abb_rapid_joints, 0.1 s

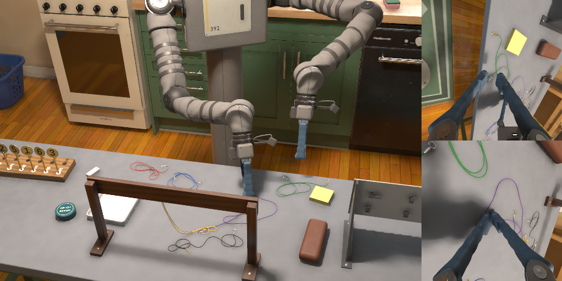R joints 43 2 -34 75 38 -102 -23, 710 -73 835, 51 -3 -86, 86 -6 51, 0. L joints 92 37 -108 98 84 -61 -26, 636 121 897, 42 -20 -88, 80 -37 47, 20. Camera 1907 -356 1965, -79 12 -60, 18 98 -5
T_ROB_R: MoveAbsJ [42.6,1.9,-33.7,74.6,38.3,-101.6,-23.1], vmax, fine, tool0;
T_ROB_R: g_MoveTo 0.0;
T_ROB_L: MoveAbsJ [91.5,36.6,-107.7,98.3,84.4,-61.1,-26.5], vmax, fine, tool0;
T_ROB_L: g_MoveTo 20.0;

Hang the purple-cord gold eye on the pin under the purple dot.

T_ROB_R: MoveAbsJ [37.3,-0.6,-30.5,82.3,37.4,-114.3,-12.3], vmax, fine, tool0;
T_ROB_L: MoveAbsJ [91.5,36.5,-107.7,98.4,84.3,-61.2,-26.4], vmax, fine, tool0;
